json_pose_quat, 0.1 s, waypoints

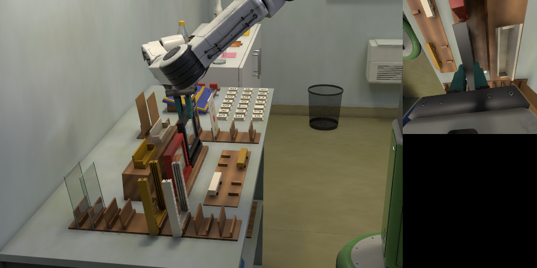R 635 -90 167, -13 0 -99, 99 5 -13, 21. Base. Camera 187 1586 778, 21 -91 -37, -98 -22 -3
{"arm": {"position": [0.635, -0.090, 0.167], "rotation": [0.046, -0.689, -0.722, 0.045], "gripper": 0.021}, "base": [0.000, 0.000, 0.000]}

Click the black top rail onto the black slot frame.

{"arm": {"position": [0.634, -0.090, 0.159], "rotation": [0.044, -0.689, -0.722, 0.044], "gripper": 0.000}}
